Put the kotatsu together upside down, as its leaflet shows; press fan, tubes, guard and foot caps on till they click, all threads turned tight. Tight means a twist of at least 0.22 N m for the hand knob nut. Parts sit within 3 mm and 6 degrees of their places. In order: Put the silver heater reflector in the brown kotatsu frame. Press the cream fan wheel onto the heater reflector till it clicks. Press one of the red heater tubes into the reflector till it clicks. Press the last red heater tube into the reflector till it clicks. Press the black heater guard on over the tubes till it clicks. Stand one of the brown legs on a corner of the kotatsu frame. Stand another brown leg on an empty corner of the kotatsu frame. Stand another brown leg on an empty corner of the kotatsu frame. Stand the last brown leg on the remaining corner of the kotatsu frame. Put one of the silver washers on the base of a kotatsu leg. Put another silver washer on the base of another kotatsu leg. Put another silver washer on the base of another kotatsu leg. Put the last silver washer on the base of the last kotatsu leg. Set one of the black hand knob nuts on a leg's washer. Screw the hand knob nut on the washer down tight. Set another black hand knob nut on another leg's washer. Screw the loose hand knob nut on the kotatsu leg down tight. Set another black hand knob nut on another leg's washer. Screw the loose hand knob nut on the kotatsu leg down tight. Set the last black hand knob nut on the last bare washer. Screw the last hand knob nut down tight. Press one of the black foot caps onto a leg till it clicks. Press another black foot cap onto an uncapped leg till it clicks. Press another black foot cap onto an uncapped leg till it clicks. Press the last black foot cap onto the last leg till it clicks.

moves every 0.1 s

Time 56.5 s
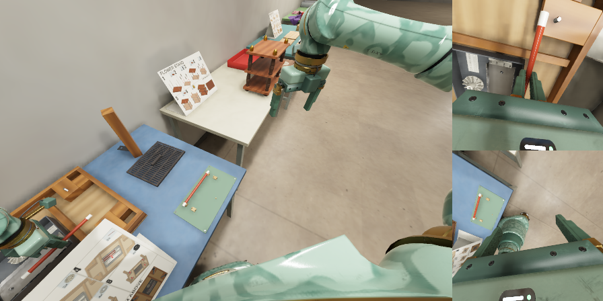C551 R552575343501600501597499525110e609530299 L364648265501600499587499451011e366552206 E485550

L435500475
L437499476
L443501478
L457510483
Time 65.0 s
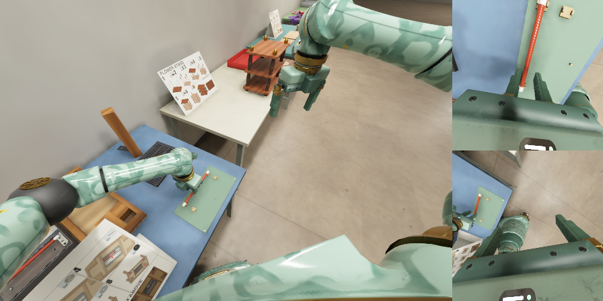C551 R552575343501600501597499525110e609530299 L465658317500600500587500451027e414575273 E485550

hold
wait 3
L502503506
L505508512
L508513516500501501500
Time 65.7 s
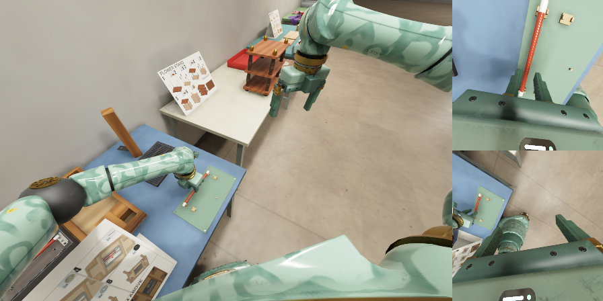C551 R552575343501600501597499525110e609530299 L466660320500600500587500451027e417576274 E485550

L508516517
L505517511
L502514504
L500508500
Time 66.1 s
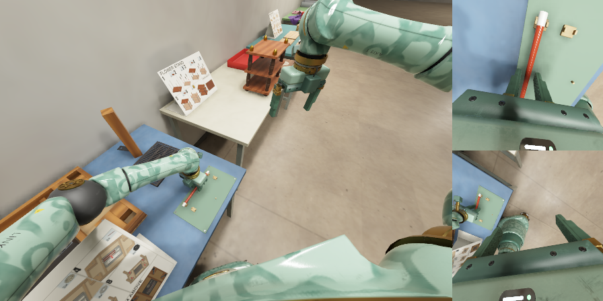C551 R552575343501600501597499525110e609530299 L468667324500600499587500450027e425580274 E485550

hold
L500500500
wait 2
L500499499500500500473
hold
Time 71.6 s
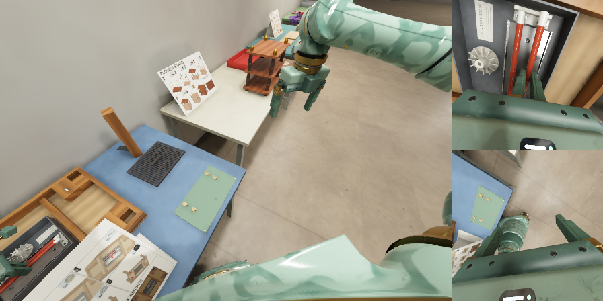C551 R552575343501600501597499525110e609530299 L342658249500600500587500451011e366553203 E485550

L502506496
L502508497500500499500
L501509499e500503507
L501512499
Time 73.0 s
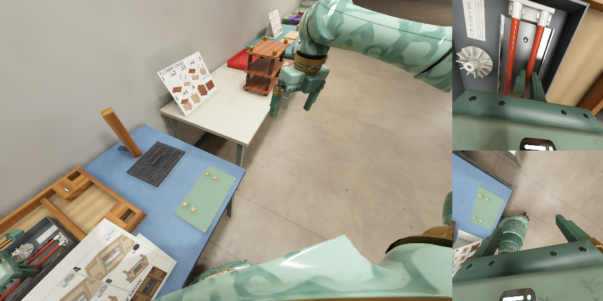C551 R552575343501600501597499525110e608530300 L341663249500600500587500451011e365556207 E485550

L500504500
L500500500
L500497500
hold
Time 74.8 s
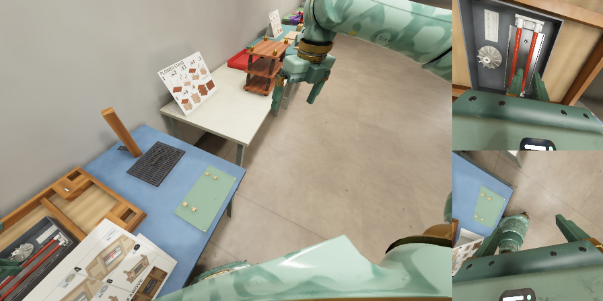C551 R552569343501600501597499525110e608527299 L343646251500600501587500451021e366548199 E485550

R501500501 L517459533502500501500
L521458543503500502500
L524455548504500502500
L525453550504500502500
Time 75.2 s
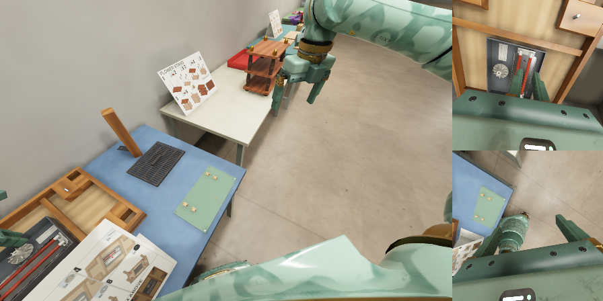C551 R552569343501600501597499525110e608527299 L352628268497600506587505451021e366545199 E485550

L526452550503500501500
L525452550503500502500
L525453550504500502500e499499533
L525454549504500502500e500495537
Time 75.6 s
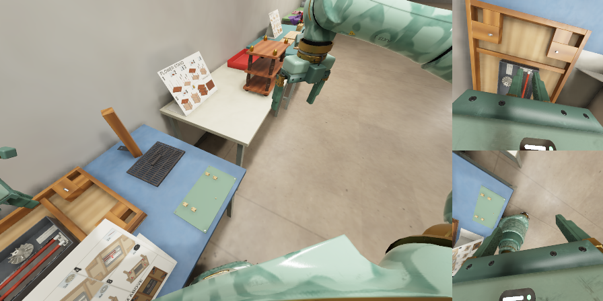C551 R552569343501600501597499525110e608527299 L363609289494599511587510451021e365546209 E485550

L525453549504500502500
L525453549503500502500
L525453548503500502500
L523457545503500502500
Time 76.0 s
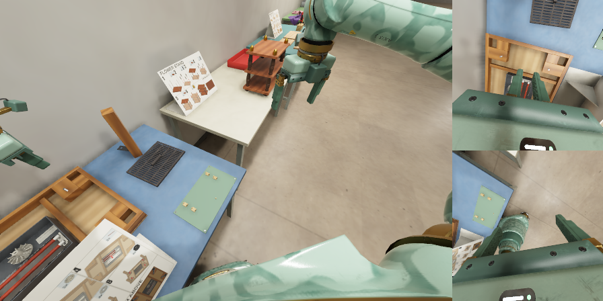C551 R552568343501600501597499525110e608527299 L371592307491599515587515452021e367542227 E485550

L520463539503500501500
L514480526503500501500
L508495514
L502503505
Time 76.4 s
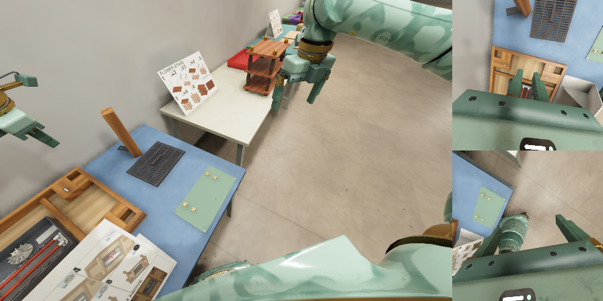C551 R552569343501600501597499525110e608527299 L378582319490598518586518453021e370539238 E485550

L500502501
hold
hold
hold
B500500504
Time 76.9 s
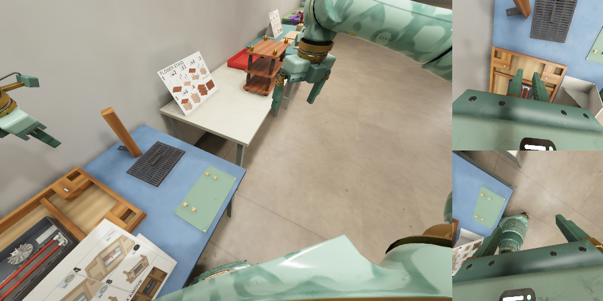C551 R552568343501600501597499525110e608527299 L378583319490598518586518453021e371539239 E485550

B500500512
B501499521
B501499529
B501499537
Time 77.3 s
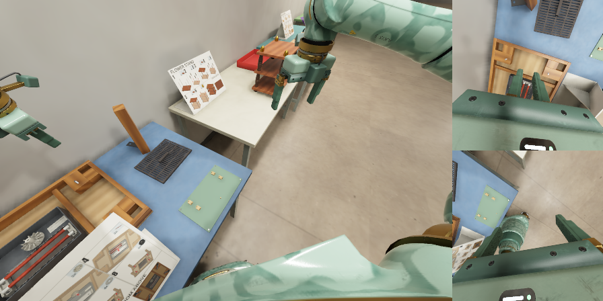C551 R552569343501600501597499525110e609527298 L378583319490598518586518453021e371539240 E485550

B501499545
B502498554
B502498560
B502498567
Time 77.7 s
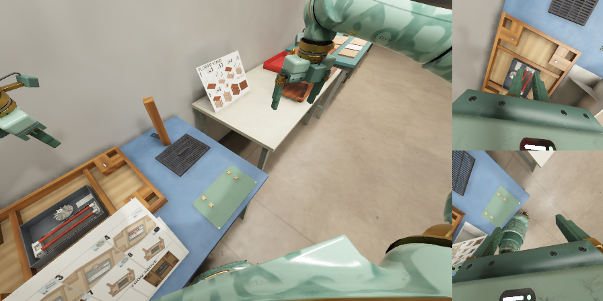C551 R552569343501600501597499525110e608527299 L378583319490598518586518453021e370539239 E485550

B502498571
B502498576
B502498580
B503497584
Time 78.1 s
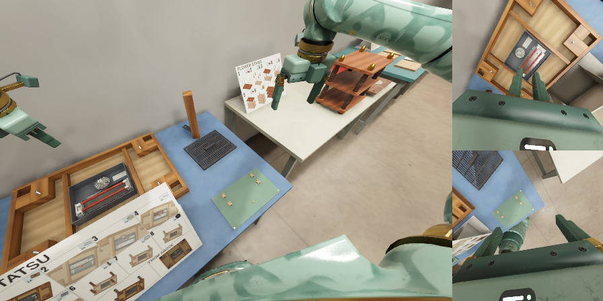C551 R552569343501600501597499525110e608527299 L378583319490598518586518453021e370539239 E485550

B503497586
B503497586
B503498588
B503498586
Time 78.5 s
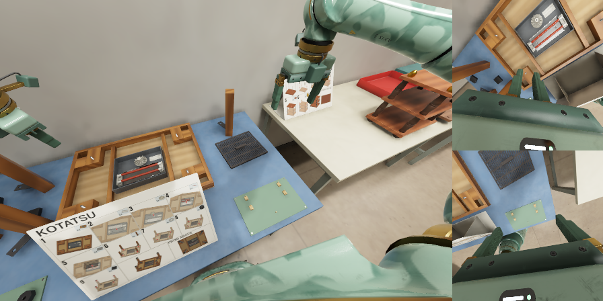C551 R552569343501600501597499525110e611527296 L378583319490598518586518453021e371539243 E485550

B502498584
B502497581
B503497579
B503498575
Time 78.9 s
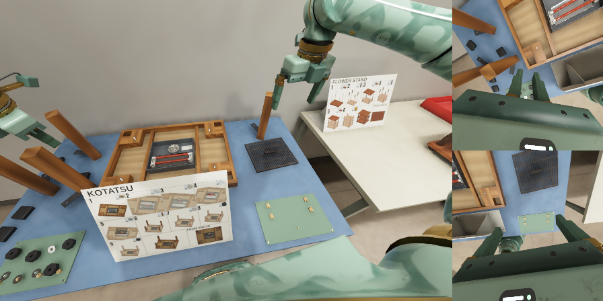C551 R552568343501600501597499525110e608527299 L378583319490598518586518453021e370539239 E485550

B502498569
B502498563
B502498557
B501499550
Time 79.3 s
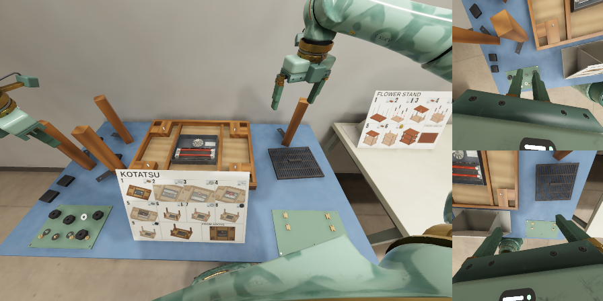C551 R552568343501600501597499525110e610527297 L378583319490598518586518453021e371539241 E485550

B501499543
B501499534
B501499526
B501499517
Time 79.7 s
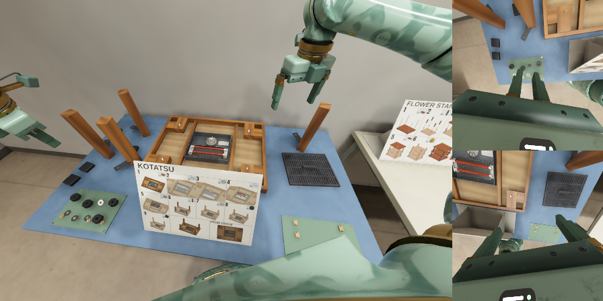C551 R552568343501600501597499525110e609527298 L378583319490598518586518453021e371539239 E485550

B500500508
hold
hold
hold
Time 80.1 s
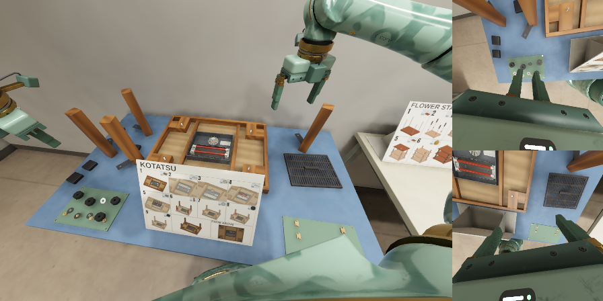C551 R552568343501600501597499525110e608527299 L378583319490598518586518453021e371539239 E485550

hold
R500499500 L500499500
R500498499e500502500 L500498499e499502500
Re500504501 Le499506501
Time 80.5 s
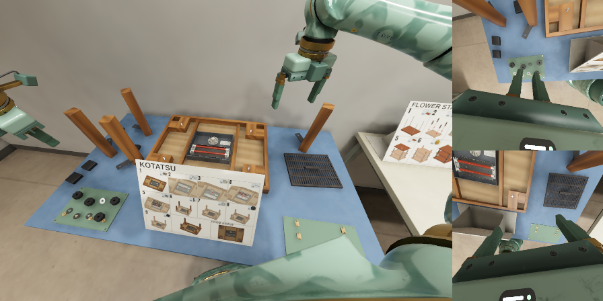C551 R552567343501600501597499525110e608525299 L378581319490598518586518453021e371538238 E485550

Re500507502 Le498509501
R500499500e499507502 L500499500e498508502
R500501499e500507502 L500501499e498508501
hold
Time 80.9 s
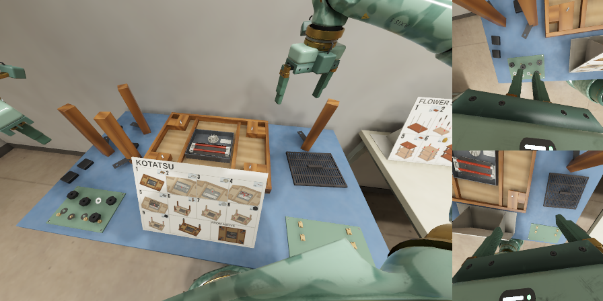C551 R553562341501600501597499525110e609523297 L378577317490598518586518453021e370537237 E485550

hold
hold
hold
hold
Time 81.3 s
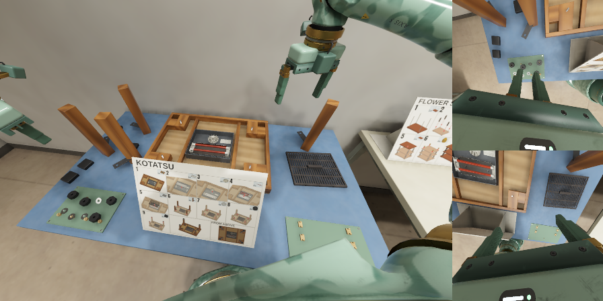C551 R553562341501600501597499525110e609524298 L378577317490598518586518453021e370537237 E485550

R501501500500499500496
R507507500500496500500
R515517501500493500487
R526533503500486500500
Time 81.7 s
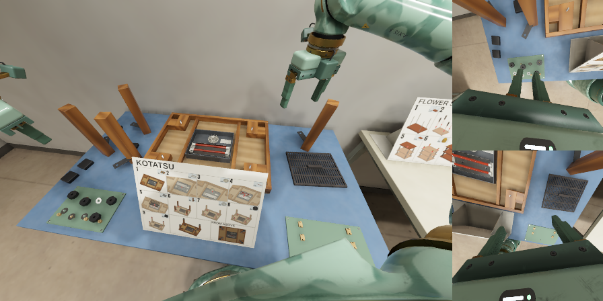C551 R557567341501600501595499532095e611526297 L378577317490598518586518453021e370537237 E485550

R535546504500479500488
R541554505500476500500
R544557505500475500488
R544557505500474500500
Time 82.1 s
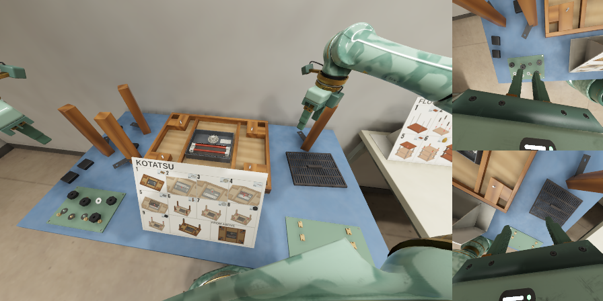C551 R573590343501600500578500563071e620539290 L378577317490598518586518453021e370537237 E485550

R544557505501474500488
R544556506501474500500
R545557506501474500488
R544557506501474500500
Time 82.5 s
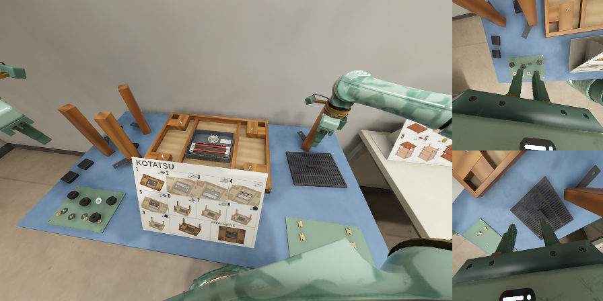C551 R591613345500600500550500587047e625547282 L378577317490598518586518453021e370537237 E485550

R543556505501474500488
R543556505501474500500
R541554506501476500495
R532549505501481500500
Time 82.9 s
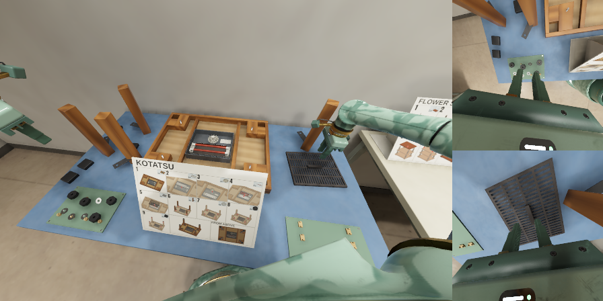C551 R609636347500600499516501599030e624553282 L378577317490598518586518453021e370537237 E485550

R522542503501486500500
R511535502
R504528501501498500500e492510508
R500516501
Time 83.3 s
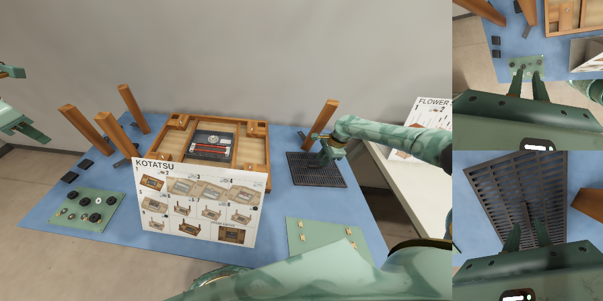C551 R613650347500600499506501600030e621559284 L378576317490598518586518453021e370537237 E485550

hold
hold
hold
hold
hold
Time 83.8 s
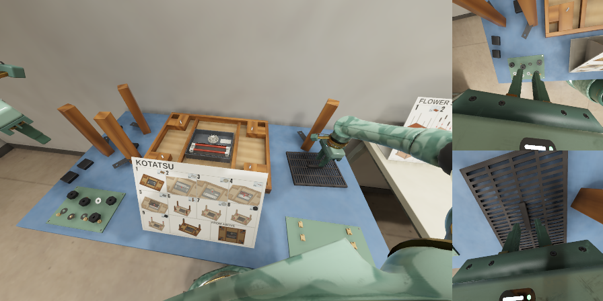C551 R613650348500600500507500600030e621559285 L378576317490598518586518453021e370537237 E485550

R499499500
hold
R499499500
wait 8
R498507498500499500500
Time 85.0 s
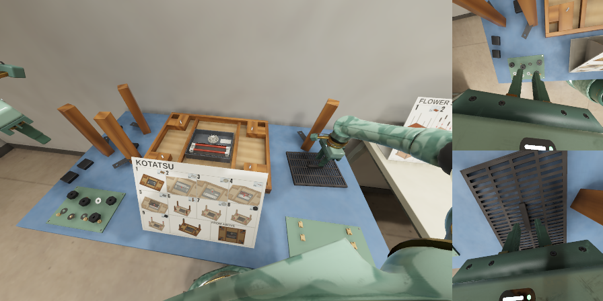C551 R613650348500600500507500600030e620559285 L378576317490598518586518453021e370537237 E485550

R497514497
R497519497500499499500
R499518499
R500515499
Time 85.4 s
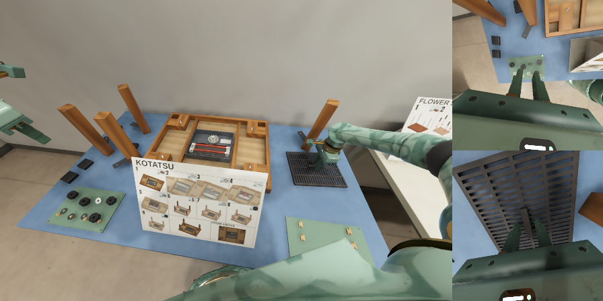C551 R612658347500600500506500600030e618563286 L378576317490598518586518453021e370537237 E485550

R500511499
R500505500
hold
hold
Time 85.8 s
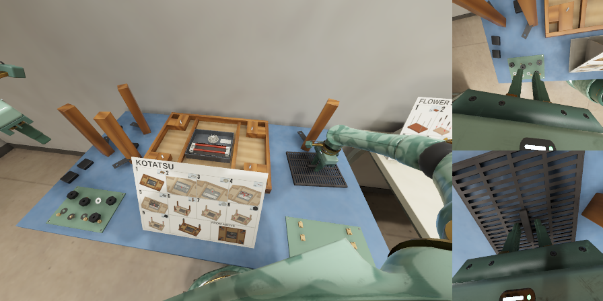C551 R612660347501600500505500600030e617565287 L378576317490598518586518453021e370537237 E485550

R500500499500500500470
hold
hold
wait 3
R500492500
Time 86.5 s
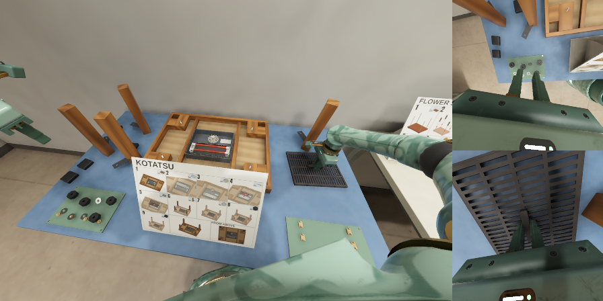C551 R612660347501600500505500600014e617565287 L378576317490598518586518453021e370537237 E485550

R500483500
R500468500
R499455498
R492449493500504501500
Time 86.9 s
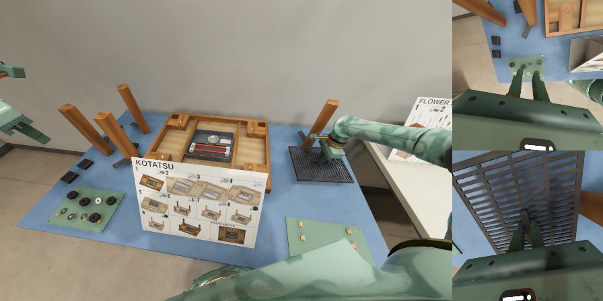C551 R611646347501600500506500600014e622559284 L378576317490598518586518453021e370537237 E485550

R484451486500510501500
R472458477499517500500
R465468470499522500500
R468478473499520500500
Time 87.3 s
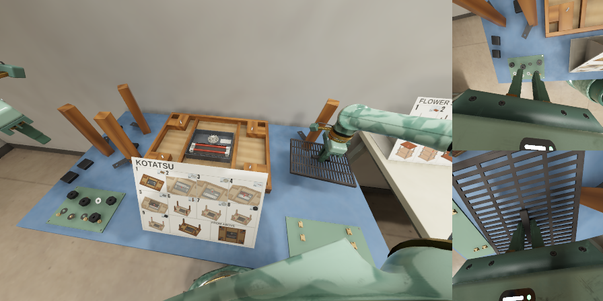C551 R600630337501600501531499595014e628550276 L378576317490598518586518453021e370537237 E485550

R478486481499514501500
R488492491
hold
R499499499500500500500
hold
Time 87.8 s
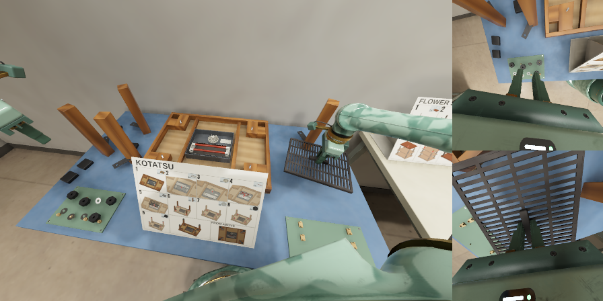C551 R595628334500600500539500592014e629548274 L378576317490598518586518453021e370537237 E485550

hold
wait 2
B501502502
B504506508
B509513516
